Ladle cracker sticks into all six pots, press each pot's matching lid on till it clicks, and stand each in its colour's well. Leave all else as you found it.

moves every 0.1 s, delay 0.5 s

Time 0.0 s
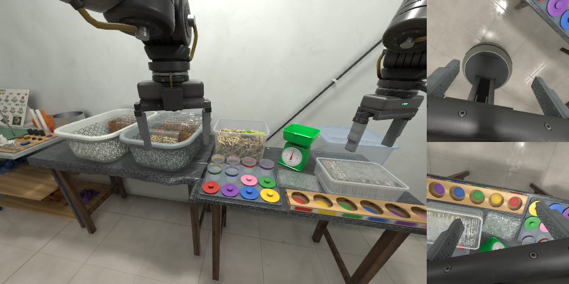C526 R600549340500600500402500478110e608483277 L482540327500600500598500522110e450476258 E487526

hold
R500499500 L500499500
R500496500e500497500 L500497500e500497500
R500493500e500493500 L500493500e500493500
R500489500e501489500 L500489500e500489500
R500486499e501486500 L500486500e500486500
R499483500e501483500 L500483499e500482500
R499480500e500479500 L499480499e499479500
R500477500e499477500 L499476500e500478500
R500473499e497476499 L500473500e501477499
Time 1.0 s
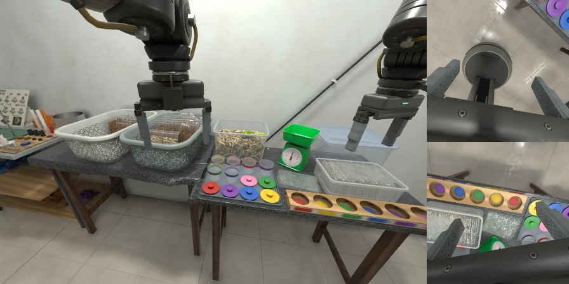C526 R600548340500600500402500478110e608482276 L482540327500600500598500522110e450475258 E487526

R500472500e496475499 L500472500e502478499
R500473500e497476500 L500474499e501477499
R500477500e500478500 L500478500e500478500
R500479500e501478500 L500479500e500478500
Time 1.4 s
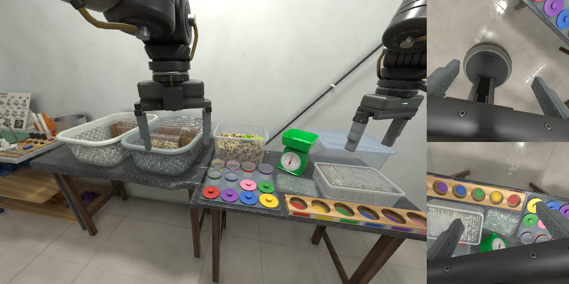C526 R600549340500600500402500478110e608481276 L482540327500600500598500522110e450475258 E487526

R500479500e501478500 L500479500e500478500
R500478500e500478500 L500478500e500478500
R499477499e500478500 L499477500e500478500
R499479499e500478500 L499478500e500478500
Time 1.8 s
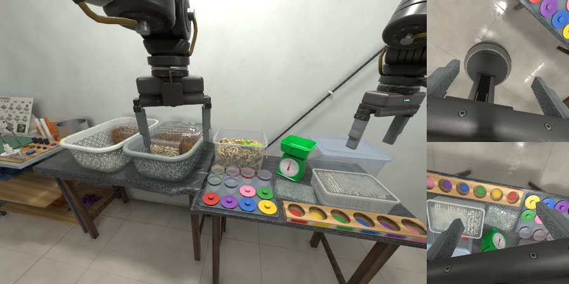C526 R600547340500600500402500478110e607481277 L482538327500600500598500522110e451475258 E487526

R500478500e500478500 L500478500e500478500
R500478500e500478500 L500479500e500478500
R500479500e501479500 L500479500e499478501
R500478500e500478500 L500478499e500478500
